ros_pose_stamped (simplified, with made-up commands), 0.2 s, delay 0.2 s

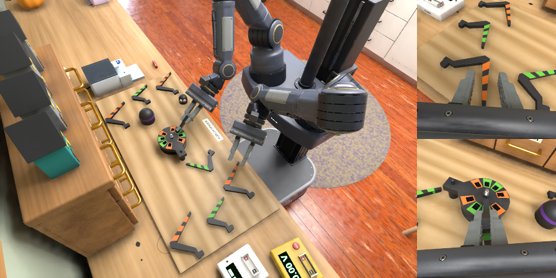R 518 -57 88, 82 17 -54, 35 -90 24, 9. L 454 173 75, 71 41 -57, 50 -87 0, 34. Base. Camera 769 497 821, -31 -49 -82, -85 53 0
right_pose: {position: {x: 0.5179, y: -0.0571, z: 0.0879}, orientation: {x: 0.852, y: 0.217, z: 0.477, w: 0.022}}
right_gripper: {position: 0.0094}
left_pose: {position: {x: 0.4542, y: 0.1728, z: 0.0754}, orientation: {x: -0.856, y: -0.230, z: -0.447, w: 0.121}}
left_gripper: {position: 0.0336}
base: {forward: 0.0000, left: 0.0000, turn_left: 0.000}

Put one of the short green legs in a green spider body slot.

right_pose: {position: {x: 0.5189, y: -0.0608, z: 0.0831}, orientation: {x: 0.864, y: 0.190, z: 0.465, w: -0.032}}
right_gripper: {position: 0.0003}
left_pose: {position: {x: 0.4542, y: 0.1727, z: 0.0753}, orientation: {x: -0.856, y: -0.230, z: -0.447, w: 0.121}}
base: {forward: -0.0002, left: -0.0001, turn_left: 0.000}
